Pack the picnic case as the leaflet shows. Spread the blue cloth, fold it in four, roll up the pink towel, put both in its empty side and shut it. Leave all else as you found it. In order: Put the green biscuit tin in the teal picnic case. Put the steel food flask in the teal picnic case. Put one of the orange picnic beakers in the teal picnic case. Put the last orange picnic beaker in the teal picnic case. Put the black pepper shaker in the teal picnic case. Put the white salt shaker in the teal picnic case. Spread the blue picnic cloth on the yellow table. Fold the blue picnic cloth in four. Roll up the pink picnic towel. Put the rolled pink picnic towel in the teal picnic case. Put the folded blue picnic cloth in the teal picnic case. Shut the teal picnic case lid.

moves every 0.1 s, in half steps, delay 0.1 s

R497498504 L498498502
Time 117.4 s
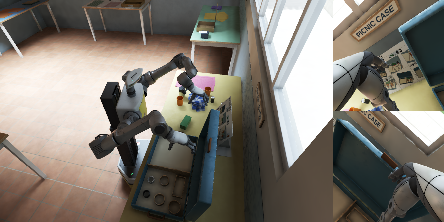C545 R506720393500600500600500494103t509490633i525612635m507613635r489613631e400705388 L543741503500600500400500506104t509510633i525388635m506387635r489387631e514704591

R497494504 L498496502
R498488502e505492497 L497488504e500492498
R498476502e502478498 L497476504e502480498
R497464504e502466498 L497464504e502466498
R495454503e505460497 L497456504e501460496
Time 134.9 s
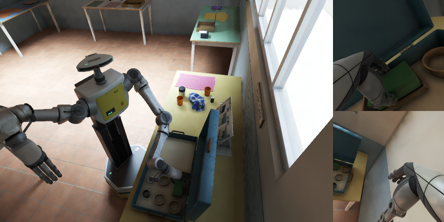C545 R372667339500600500577500436103t509490633i525612635m507613635r489613631e284652398 L502814383517599496405517525052t513483634i525415635m507415635r489414631e478757480

L498506502t502470493r501504500
L499506504t502470493
L499506504t502470493
L499508504t502470493
L498506502t502470493
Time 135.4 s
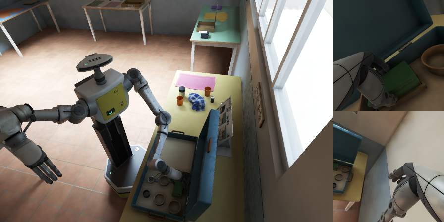C545 R372667339500600500577500436103t509490633i525612635m507613635r489613631e284652398 L503816383517599496405517524052t513483634i525415635m507415635r490414631e477758480

L499502504t503470493
Lt503470493
Lt503470493m499509498
Lt503470493
L500500502t502480497i499511499m500506499r500503500
Lt500495500i500503500m500501500r500501500e499494494
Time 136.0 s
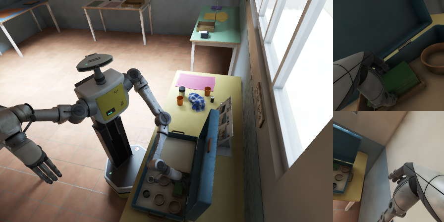C545 R372667339500600500577500436103t509490633i525612635m507613635r489613631e284652398 L502818383517599496405517525052t513483634i525415635m506414635r490414631e477758480

Lt500501500i500499500m500499500r500499500
hold
Li500499500m500499500r500499500
Lt500501500m500499500r500499500
Lt500503500i500497500m500496500r500496500
Lt499507500i500493500m500494500r500494500
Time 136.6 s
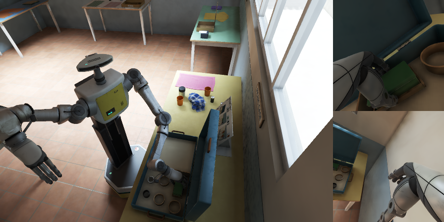C545 R372667339500600500577500436103t509490633i525612635m507613635r489613631e284653398 L502818383517599496405517525057t513486634i525412635m507412636r490412632e477757480

Lt499505500i500495500m500496500r499496500
Lt500502500i500499500m500499500r499499500
L499492504
L497476504
L495456505t500502500i500497500m500498500r500498500
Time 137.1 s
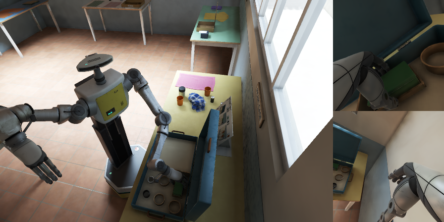C545 R372667339500600500577500436103t509490633i525612635m507613635r489613631e284653398 L502817383517599496405517524067t512491634i525408635m507408636r489407632e477757480

L495434509498498500500t499506500i500494500m500494500r500494500
L498426526498494498500t499509500i499491500m500491500r500491500e531484512
L505442563494484497500t499508500i499492500m500492500r500492500e539500540
L512468599492476497500t499505500i500495500
L518490620490474497500
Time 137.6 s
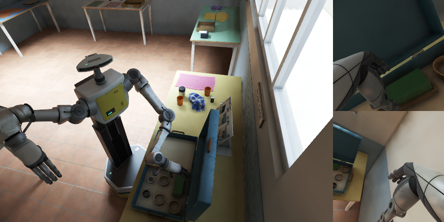C545 R372667338500600500577500436103t509490633i525612635m507613635r489613631e284653398 L502803391519598494403519517086t510500634i525398636m507398636r489397632e484755485

L517502624492476497500
L515506621492476497500e522536588
L513506621492474497500m500499500e518530585
L513504621492474497500
L513504621494474497500
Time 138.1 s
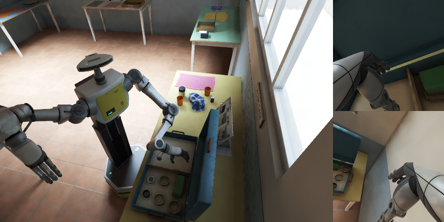C545 R372667339500600500577500436103t509490633i525612635m507613635r489613631e284653398 L506803418523597490403522496088t510501634i525397636m507397636r489397632e491765508

L513502621494474497500
L512500619492474497500e449568592
L511498621492474497500e399600589
L509500624494472497500e382598580
L509498624495470495500e395572572
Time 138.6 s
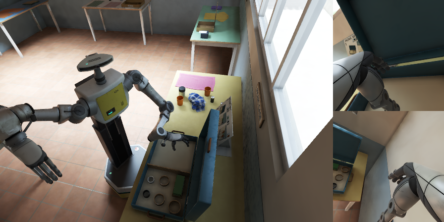C545 R372667339500600500577500436103t509490633i525612635m507613635r489613631e284653398 L509802451527596488407523471088t510501634i525397636m507396636r489397632e482780532

L507496622495472495500e404552567
L507496622495472495500e403544561
L507496622495472495500e397540554
L505498622495472495500e391534545
L505498622495474495500e388528539
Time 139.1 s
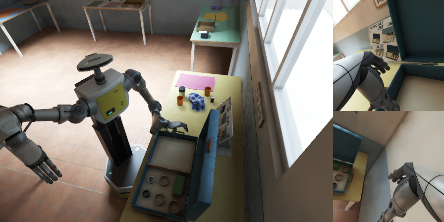C545 R372667339500600500577500436103t509490633i525612635m507613635r489613631e284653397 L511801482532594489417522449088t510501634i525397636m507396636r489397632e456794550

L505496622493474495500e387522529
L507496622493474495500e396514524
L507498622495474495500
L507498624495474495500
L507498622494474497500
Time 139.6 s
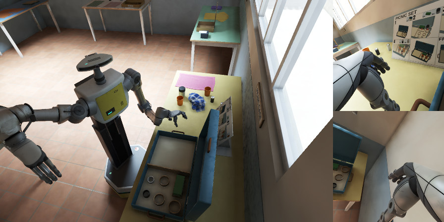C545 R372667339500600500577500436103t509490633i525612635m507613635r489613631e284653397 L513800512537593491431520430088t510501634i525397636m507396636r489397632e430799559

L507498620494474497500
L507498620495472495500
L507498620495472495500
L505498620494474497500e461494521
L505498620494474497500e463492519
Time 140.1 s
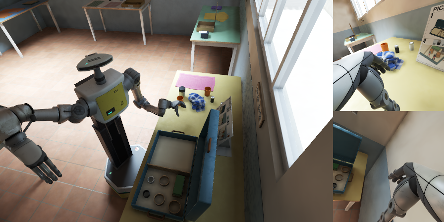C545 R372667339500600500577500436103t509490633i525612635m507613635r489613631e284653397 L515799543541591494450517415088t510501634i525397636m507396636r489397632e420796572

L505498620495474495500e470488528
L505496620495476495500e474484539
L503496622495478495500e476482539
L499492621495478495500e478482539
L497488621495478495500e481480538
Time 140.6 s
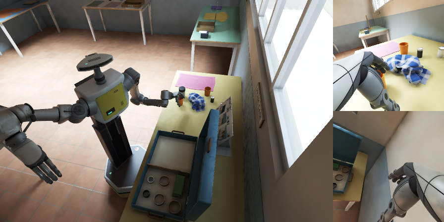C545 R372667339500600500577500436103t509490633i525612635m507613635r489613631e284653397 L516798573545589497469513406088t510501634i525397636m507396636r489397632e412793580

L495486621495478495500e483480536
L492482618493478495500e483480536
L488482617492478497500e487480535
L485478619492478497500e489480535
L486478617492480497500e491478535
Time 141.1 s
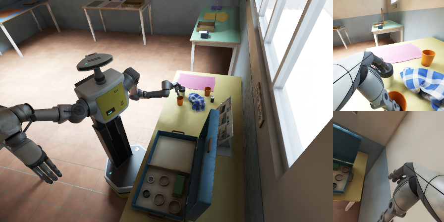C545 R372667339500600500577500436103t509490633i525612635m507613635r489613631e284653397 L514793603548588500487507401088t510501634i525397636m507396636r489397632e407788589

L490484616492480497500e495480534
L496494602492482497500e500482526
L504510569496488497500e506492513
L509520536498492500500e508500501
L509516511500496500500
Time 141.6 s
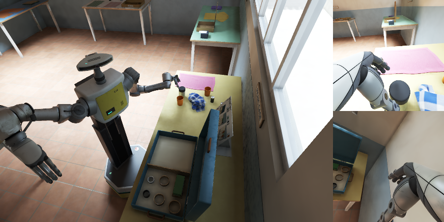C545 R372667339500600500577500436103t509490633i525612635m507613635r489613631e284653397 L513792627550587501501500400088t510501634i525397636m507396636r489397632e406783597

L504506503
hold
hold
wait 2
L500502500
hold
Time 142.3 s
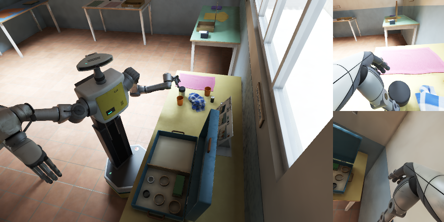C545 R372667339500600500577500436103t509490633i525612635m507613635r489613631e284653397 L514793628550587501502500400088t510501634i525397636m507396636r489397632e407783596

hold
hold
L502510498
L506524497
L513538496500502500500
L519544497i500501500m500501500r500501500
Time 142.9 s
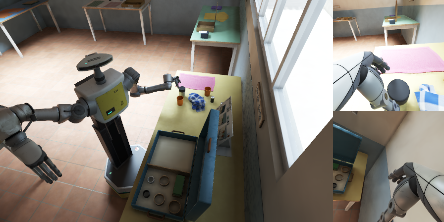C545 R372667339500600500577500436103t509490633i525612635m507613635r489613631e284653397 L514796627550587501502500400088t510501634i525397636m507396636r489397632e407784595

L522544499t501497500i500504500m500504500r500504500
L522540501i500504500e513506494
L518532502t501497500i500504500m500505500r500504500
L514524502t501497500i500503500
L508512501498500500500t500497500m500501500
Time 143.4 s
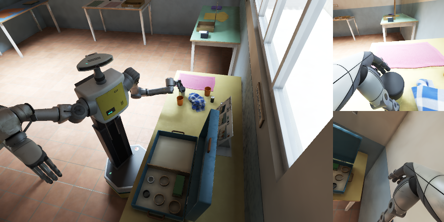C545 R372667339500600500577500436103t509490633i525612635m507613635r489613631e284653397 L519806626550587501501500400082t511498634i525401636m507400636r489400632e410786592

Lt500486500i499508500m500504499
Lt500499500i500501500m500501500
Lt500494500i500504500m500503500r500504500
Lt501484499i500510500m500507500r500507500
Lt502471496i499518499m500511499r500509500
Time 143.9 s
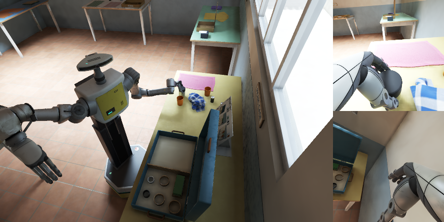C545 R372667339500600500577500436103t509490633i525612635m507613635r489613631e284653397 L521808626550587500501500400069t512491634i525406636m507404635r489403632e411787592

Lt502469494i499518498m500510499
L498498502t502467493i499521497m500514498
L498486502t502467493i498522497m500515498r500504500
L502468498t502467493r500505500
L514442486500506500500t502466492
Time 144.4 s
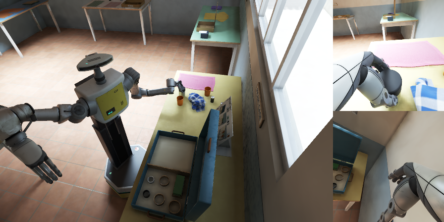C545 R372667339500600500577500436103t509490633i525612635m507613635r489613631e284653397 L521808626550587500501500400060t513485634i526411636m507408635r489412632e411787592

L526424471500510500500t503466492r500505499e537486525
L537420451502516500500t503466492m500513498e549486525
L546426434500518500500t502466492e558490518
L546436418500520500500t503465492e562496507
L541448409498522500500t502466493i498520497e559500496
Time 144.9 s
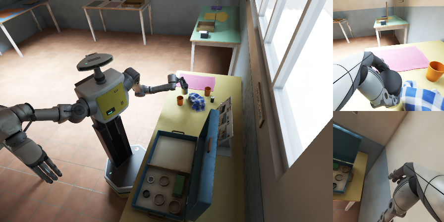C545 R372667339500600500577500436103t509490633i525612635m507613635r489613631e284653397 L528791617550587496491500400060t513486634i525412636m507409636r488415631e421784597

L532462399498522500500t502467493i498519497e550504487
L525474394500520500500t502468493m500512498e543508480
L513486391500520500500t502469493i499518497e534512474
L506496388500520500500t502469494e526516469
L498504387498520500500t502469494i499517498m500511498e519518466
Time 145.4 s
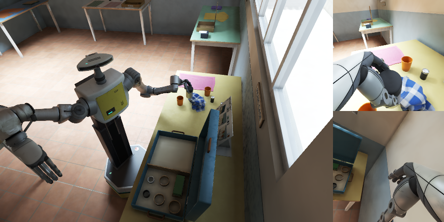C545 R372667339500600500577500436103t509490633i525612635m507613635r489613631e284653397 L536782590548587487473501404060t512487634i525412636m507409636r488416631e433785593

L493506388498520500500t502470494i498516498e517518462
L489508389498520500500t502470494r500503500e516518460
L489506389498518500500t502470494e518516458
L487506389498518502500t502469494e518516456
L488504387498520500500t502469494e521514454
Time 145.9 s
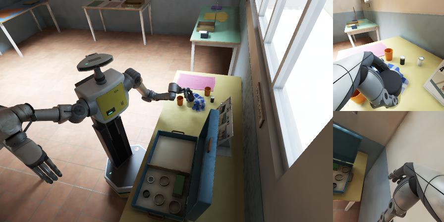C545 R372667339500600500577500436103t509490633i525612635m507613635r489613631e284653397 L535784560546587480458501409060t512487634i525412636m507409635r488416631e438790583

L488502387498522500500t502469494e523514453
L485500389498522502500t502469494e525512451
L485498389498522502500t502469494e525510449
L485498389498522500500t502469494e527510449
L485498389500522500500t502469494r501503499e528510447
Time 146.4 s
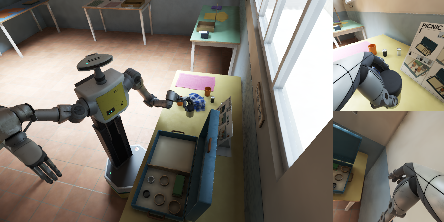C545 R372667339500600500577500436103t509490633i525612635m507613635r489613631e284653397 L532784533541587472444500417060t512487634i525412636m507409635r488416632e444793571

L485498391500522500500t502469494e526508443
L483498391498522502500t502469494e524504441
L483498391498522502500t502469494e522504441
L481498390498522502500t502469494e522502441
L481498390498522500500t502469494e520502440
